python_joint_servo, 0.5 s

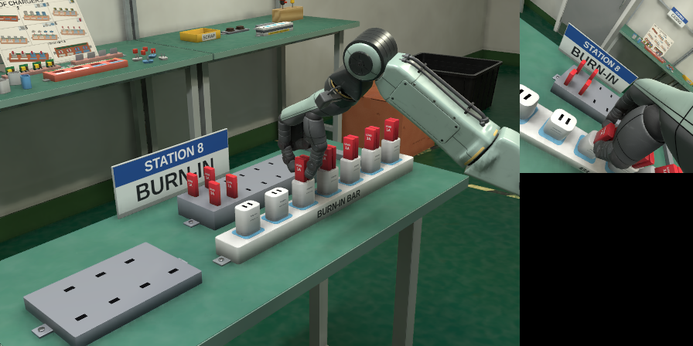R joints 0 -4 131 -14 -89 17, 513 -31 111, 4 -2 -100, 93 -37 4, 10, tips 19 37 148, 21 79 150, 8 54 76, -14 51 68. Torso joints 677. Camera 119 976 540, 40 -84 -38, -91 -42 -3
arm.servo_j([-0.004, -0.078, 2.289, -0.245, -1.560, 0.301])
arm.gripper.move(0.010)
arm.move_thumb(0.019, 0.037, 0.148)
arm.move_index(0.021, 0.079, 0.150)
arm.move_middle(0.008, 0.054, 0.076)
arm.move_ring(-0.014, 0.051, 0.068)
torso.move(0.677)

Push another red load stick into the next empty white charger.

arm.servo_j([-0.003, -0.048, 2.325, -0.246, -1.624, 0.284])
arm.gripper.move(0.017)
arm.move_thumb(0.019, 0.032, 0.148)
arm.move_index(0.020, 0.083, 0.150)
arm.move_middle(0.008, 0.054, 0.083)
arm.move_ring(-0.014, 0.050, 0.074)
